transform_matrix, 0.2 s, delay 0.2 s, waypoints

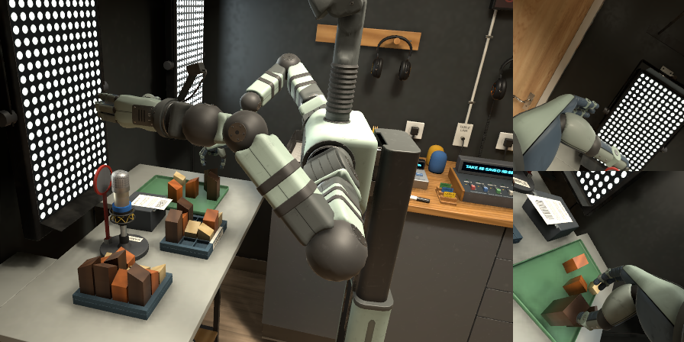R 425 -310 150, 7 -17 -98, 99 -10 9, 50, tips 13 8 105, 20 71 105, 6 71 105, -8 34 55. L 471 309 515, 45 -89 -9, -90 -44 -4, 81, tips 13 10 103, 18 -89 104, 3 -89 105, -11 -90 102. Base. Camera 174 1060 710, 6 -92 -38, -99 -10 7
right matrix: 0.117 0.991 0.073 0.425 0.980 -0.103 -0.168 -0.310 -0.159 0.091 -0.983 0.150; gripper: 0.050; thumb: 0.013 0.008 0.105; index: 0.020 0.071 0.105; middle: 0.006 0.071 0.105; ring: -0.008 0.034 0.055
left matrix: 0.007 -0.895 0.445 0.471 -0.095 -0.444 -0.891 0.309 0.995 -0.036 -0.088 0.515; gripper: 0.081; thumb: 0.013 0.010 0.103; index: 0.018 -0.089 0.104; middle: 0.003 -0.089 0.105; ring: -0.011 -0.090 0.102
base: 0.000 0.000 0.000

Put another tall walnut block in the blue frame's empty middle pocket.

right matrix: 0.119 0.989 0.090 0.424 0.975 -0.099 -0.199 -0.331 -0.188 0.112 -0.976 0.128
base: 0.000 0.000 0.001
